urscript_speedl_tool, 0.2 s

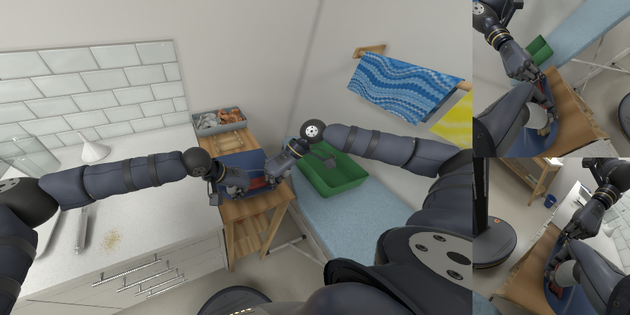R 132 488 339, 0 100 0, -93 0 -37, 0, tips 14 39 124, 17 51 125, 7 45 63, -10 43 56, -22 42 51. L 8 488 294, 1 100 0, -94 0 -35, 0, tips 15 -39 125, 17 -51 125, 6 -45 63, -10 -42 56, -22 -42 51. Base. Head -20 46. Camera 1442, 0 72 70, 100 0 0

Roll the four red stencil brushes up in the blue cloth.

speedl(in_tool([-0.021, -0.003, -0.010, 0.00, 0.00, 0.00]), a=5) # right
rq_move(254) # right
set_thumb([0.000, 0.000, 0.000]) # right
set_index([0.000, 0.000, 0.000]) # right
set_middle([0.000, 0.000, 0.000]) # right
set_ring([0.000, 0.000, 0.000]) # right
set_little([0.000, 0.000, 0.000]) # right
speedl(in_tool([-0.024, 0.002, -0.010, 0.00, 0.00, 0.00]), a=5) # left
rq_move(254) # left
set_thumb([0.000, 0.000, 0.000]) # left
set_index([0.000, 0.000, 0.000]) # left
set_middle([0.000, 0.000, 0.000]) # left
set_ring([0.000, 0.000, 0.000]) # left
set_little([0.000, 0.000, 0.000]) # left
set_base([0.000, 0.000, 0.00])
set_head([0.00, 0.00])
